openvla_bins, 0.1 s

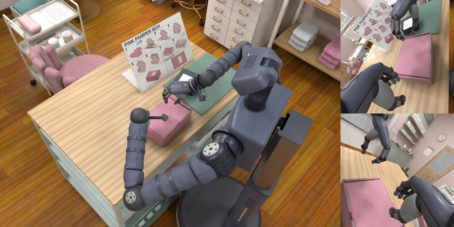R 5 -59 1554, -33 56 76, -94 -19 -27, 31, tips 15 24 124, 21 70 125, 4 70 125, -12 71 122, -27 73 109. L -113 66 1461, -2 67 74, 2 74 -67, 36, tips 15 -21 124, 21 -72 125, 4 -73 125, -12 -73 121, -27 -75 109. Base. Camera 2233, 3 -59 -81

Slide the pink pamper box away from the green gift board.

138 124 135 128 126 128 81 128 128 128 128 128 128 128 128 128 128 128 128 128 128 128 145 125 134 133 134 136 97 128 128 128 128 128 128 128 128 128 128 128 128 128 128 128 128 128 128
